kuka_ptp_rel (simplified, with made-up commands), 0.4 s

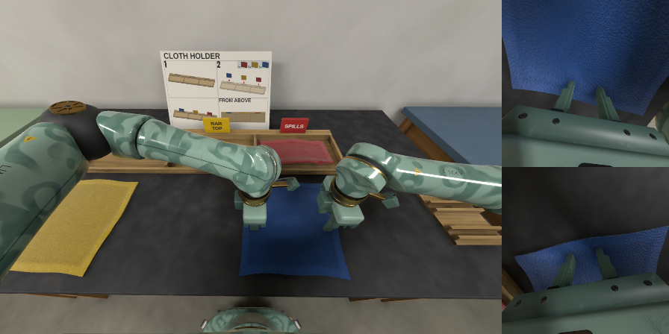R joints 82 54 -85 132 -140 109 -47, 372 -202 15, -1 0 -100, -100 1 1, 39. L joints 100 11 -102 112 112 -94 39, 375 -9 16, 0 -1 -100, -100 1 0, 40. Torso joints 257. Base. Head 0 49. Camera 178 0 449, 66 0 -75, 0 -100 0

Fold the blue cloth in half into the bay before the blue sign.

R: PTP_REL {A1 -0.20, A2 -0.21, A3 0.33, A4 -0.32, A5 0.55, A6 -0.27, A7 0.02}
R: GRIP(29.4)
L: PTP_REL {A1 -0.12, A2 -0.53, A3 -0.11, A4 -0.48, A5 -0.09, A6 0.00, A7 0.05}
L: GRIP(20.6)
